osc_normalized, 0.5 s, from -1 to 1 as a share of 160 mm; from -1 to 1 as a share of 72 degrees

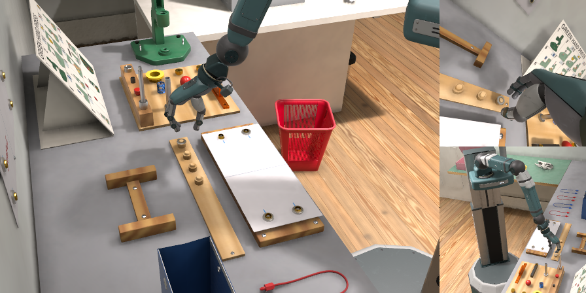R 582 334 50, 0 0 -100, 86 52 0, 32, tips 15 24 124, 24 70 125, 6 70 125. Base. Camera -135 1216 811, 46 -66 -59, -82 -57 0

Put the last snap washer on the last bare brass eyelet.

[0.057, 0.058, -0.059, 0.002, -0.002, 0.005, 0.33, 0.000, 0.000, 0.000, 0.000, 0.000, 0.000, 0.000, 0.000, 0.000, 0.000, 0.000, 0.000]
